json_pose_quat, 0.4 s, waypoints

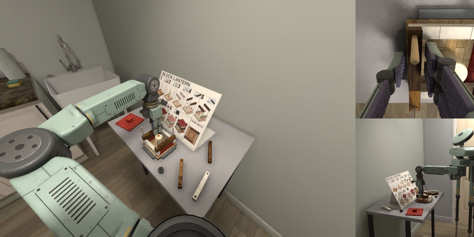R 679 200 891, 0 0 -100, -59 -81 0, 25. Base. Head 9 39. Camera 241 13 1338, 76 12 -63, 16 -99 0
{"arm": {"position": [0.679, 0.200, 0.891], "rotation": [0.002, 0.951, -0.308, 0.000], "gripper": 0.025}, "base": [0.000, 0.000, 0.000], "head": [0.158, 0.687]}

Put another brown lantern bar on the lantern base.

{"arm": {"position": [0.679, 0.200, 0.909], "rotation": [0.002, 0.951, -0.309, -0.001]}}
